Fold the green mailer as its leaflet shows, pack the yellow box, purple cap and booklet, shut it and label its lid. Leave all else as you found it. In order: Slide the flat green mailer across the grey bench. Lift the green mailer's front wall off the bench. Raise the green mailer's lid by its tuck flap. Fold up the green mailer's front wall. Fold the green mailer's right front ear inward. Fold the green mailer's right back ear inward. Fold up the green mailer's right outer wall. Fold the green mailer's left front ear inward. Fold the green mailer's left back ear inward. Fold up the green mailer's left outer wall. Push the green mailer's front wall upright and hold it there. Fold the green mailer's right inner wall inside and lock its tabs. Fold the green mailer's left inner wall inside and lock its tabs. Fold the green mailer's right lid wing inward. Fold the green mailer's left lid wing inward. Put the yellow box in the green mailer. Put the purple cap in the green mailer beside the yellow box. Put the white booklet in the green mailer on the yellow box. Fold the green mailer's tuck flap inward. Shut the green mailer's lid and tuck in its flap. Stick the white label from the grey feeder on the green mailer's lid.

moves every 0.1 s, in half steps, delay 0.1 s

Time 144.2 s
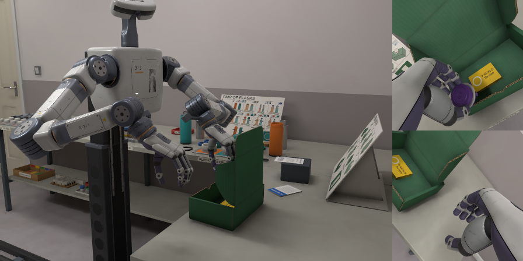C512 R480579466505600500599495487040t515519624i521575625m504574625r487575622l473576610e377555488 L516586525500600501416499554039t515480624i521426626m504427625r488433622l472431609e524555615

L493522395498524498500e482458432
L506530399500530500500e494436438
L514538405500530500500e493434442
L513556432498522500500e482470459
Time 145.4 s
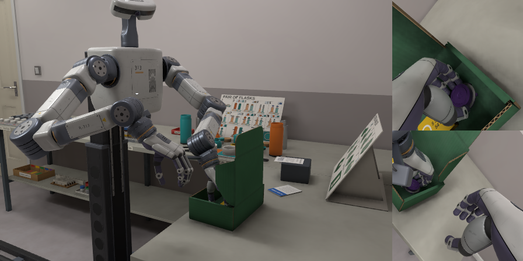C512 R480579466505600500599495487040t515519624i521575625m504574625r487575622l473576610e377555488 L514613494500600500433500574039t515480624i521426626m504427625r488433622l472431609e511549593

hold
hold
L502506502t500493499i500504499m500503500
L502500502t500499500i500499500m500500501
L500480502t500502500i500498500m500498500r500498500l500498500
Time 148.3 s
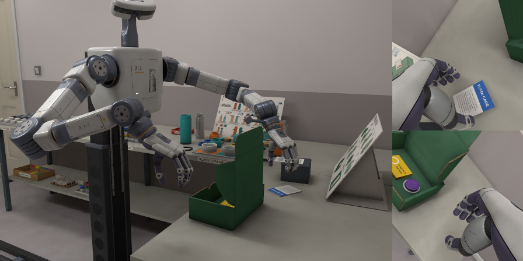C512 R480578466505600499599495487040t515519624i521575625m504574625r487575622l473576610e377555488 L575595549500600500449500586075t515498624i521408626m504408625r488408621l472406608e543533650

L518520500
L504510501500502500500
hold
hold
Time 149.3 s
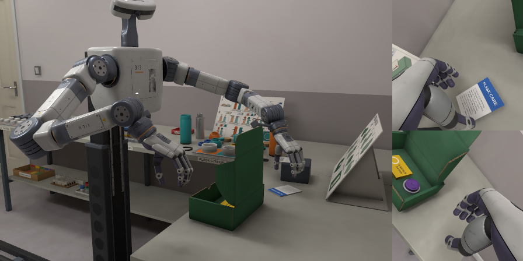C512 R480579466505600500599495487040t515519624i521575625m504574625r487575622l473576610e377554488 L579598549500600500453500588072t515504624i519402625m504431617r487428617l473417610e543534648

Lm502516466r502522458l504534452
Ll501511463
Lm500501495l500499482
Lr501500498l501500496
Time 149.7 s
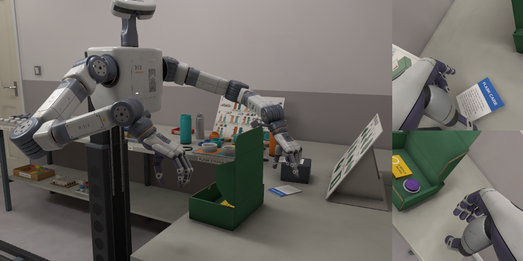C512 R480579466505600500599495487040t515519624i521575625m504574625r487575622l473576610e377554488 L579598549500600500453500588072t515512623i516394624m506456576r490461570l478462564e543534648

L500504500t500485501i499512502r500499497l501499496
L500508500t500483500r500499497
L500516500t500485498i500512501l500499498
L500526500t500490492i500511492
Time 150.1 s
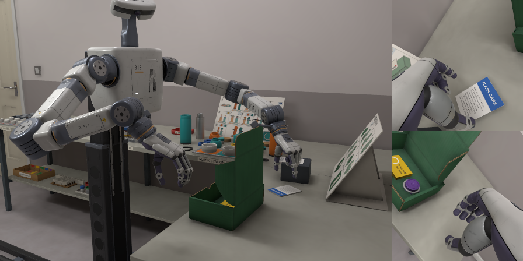C512 R480579466505600500599495487040t515519624i521575625m504574625r487575622l473576610e377554488 L579599549500600500453500588052t515498624i515405626m506456575r490460567l479461560e543534648

L500534498t500495493i500511489
L500540498500498500500i500505493
L502542500t500497496i500501497
L502540500t500493497i501504501m500500499r500500499l500500499
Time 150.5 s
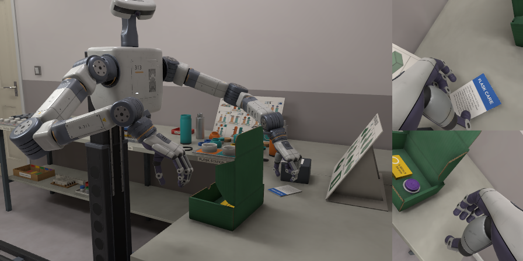C512 R480579466505600500599495487040t515519624i521575625m504574625r487575622l473576610e377554488 L579607549500600500452500588040t515491617i515416617m506456575r490460566l479461560e542538646

L500532500t500498496i500502496l501500500
L498520500t500496499i500504499l500500499
L500510500t500493499i500508498m500500497r500500497l500500498
Lt500502500i500499499m500500501r500499500l500500501
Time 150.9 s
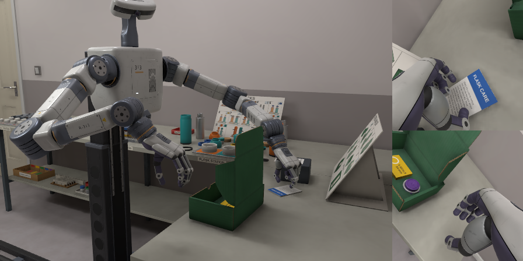C512 R480579466505600500599495487040t515519624i521575625m504574625r487575622l473576610e377554488 L579613549500600500452500588034t515486613i515420615m506456574r490460566l479461559e540541645

Lt500504499m500500501l500500501
Lr500500502
Lr500500501
L502502502t500505506i500494507
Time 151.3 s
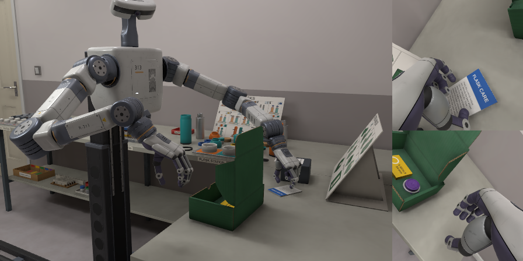C512 R480579466505600500599495487040t515519624i521575625m504574625r487575622l473576610e377554488 L579613549500600500452500588036t515488613i515418614m506456574r490460566l479461560e540541645

L500504502t500503506
L500508502498500498500
L500510500t500500502
L500512500t500501501
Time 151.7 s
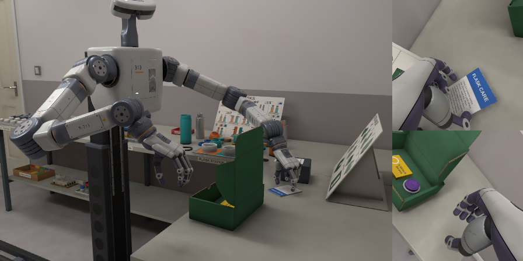C512 R480579466505600500599495487040t515519624i521575625m504574625r487575622l473576610e377554488 L579614549501600499452501588043t515492618i515413621m506456574r490460566l478461560e540542645

L500510500t500502501
L500510500
L500510500
L500508500
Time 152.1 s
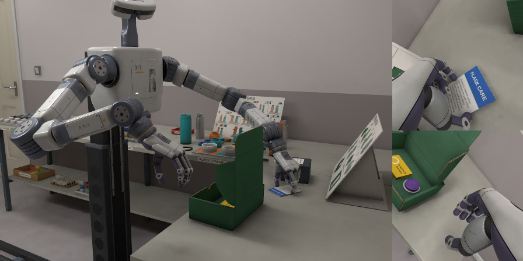C512 R480579466505600500599495487040t515519624i521575625m504574625r487575622l473576610e377554488 L579616549501600499452501588044t515494620i515413621m506456574r490460566l478461560e540543644

hold
hold
L500510500t500499500i500505494
L500512500i500505493
L498514500i500505493
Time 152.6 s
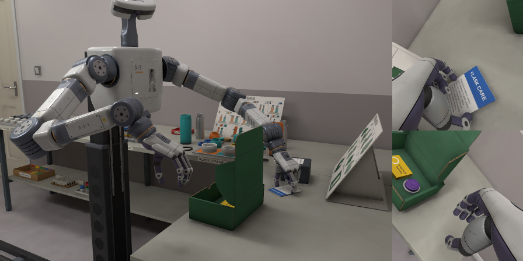C512 R480578466505600500599495487040t515519624i521575625m504574625r487575622l473576610e377554488 L579616549501600499452501588045t515494620i515413620m506456574r490460566l478461560e539543644

Lt500495500i500504502
Lt501492499i501506503m500500498r500500498l500500499
Lt501491497i501508501m500500497r500500497l500500498
Lt501491498
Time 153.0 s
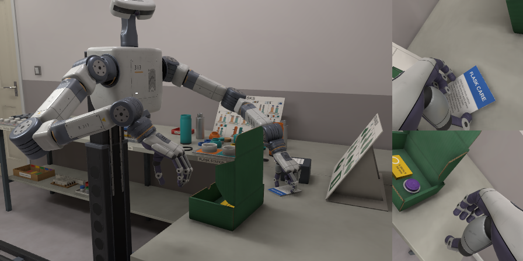C512 R480578466505600500599495487040t515519624i521575625m504574625r487575622l473576610e377554488 L579617549501600500452501588044t515494619i515415617m506456574r490460566l478461559e539543644

L500508502m500500498l501499498
L500504500
L500498500t500492499i501509499m500500498r500499498l501499498
L500488500i501510499e507488503
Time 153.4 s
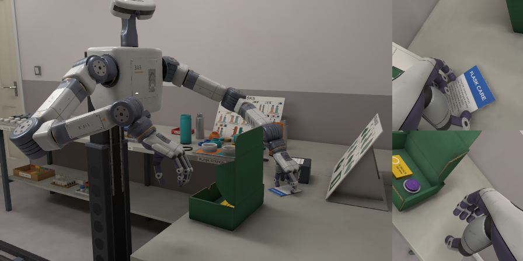C512 R480579466505600500599495487040t515519624i521575625m504574625r487575622l473576610e377555488 L579617549501600499452501588040t516491617i515415616m506456571r490460563l479460557e539543644

L500478500t500491499m500500498r500499498
L500466500t500489499i500510498l500500499
L500466502t501488499i501511498m500500498r500500498l500500499
L500476500
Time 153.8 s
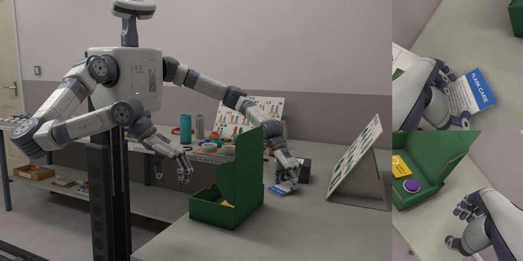C512 R480579466505600500599495487040t515519624i521575625m504574625r487575622l473576610e377555488 L579613549501600499452501588040t515491617i515416616m506456569r490459561l479460555e541541645

Lt501486499i502513498m500500498r500499498l500500499
Lt500485498l500500499
Lt500484498i501515497
L500498500
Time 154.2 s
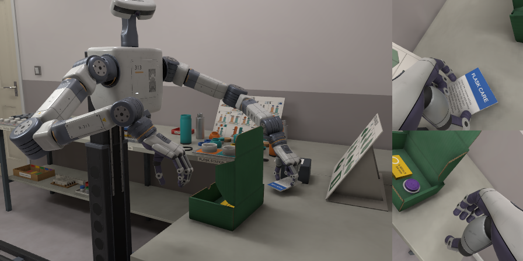C512 R480579466505600500599495487040t515519624i521575625m504574625r487575622l473576610e377554488 L579610549501600499452501588040t516491617i516416616m506456567r490458559l479460554e541540646

L500488500t501482498i501516497m500499499r499500499l500499499
L500476500t501481497i502517496m500499498l500499498
L494454499
L482434500500496502500t501479497i502519496m500500498r500499498
